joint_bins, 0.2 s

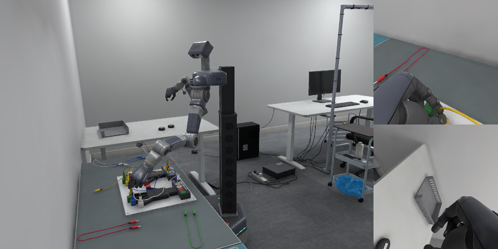R joints 95 43 -38 136 50 -104 -41, 321 -446 1074, 20 -61 -77, 95 31 0, 11, tips 16 28 125, 15 65 126, 6 43 74, -10 41 66, -21 39 60. L joints 62 38 -1 57 25 -55 11, 452 684 834, 48 -18 -86, -36 -93 0, 0, tips 17 -37 124, 19 -53 126, 7 -43 64, -10 -41 57, -21 -41 52. Torso joints 580. Base. Camera 152 1898 1451, 1 -97 -25, -100 0 -4

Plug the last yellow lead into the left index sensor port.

128 128 128 128 128 128 128 28 128 128 128 128 128 128 128 128 128 128 128 128 128 128 128 128 128 128 127 128 128 129 0 128 125 127 129 131 126 128 128 128 127 127 128 128 128 128 128 128 128 128
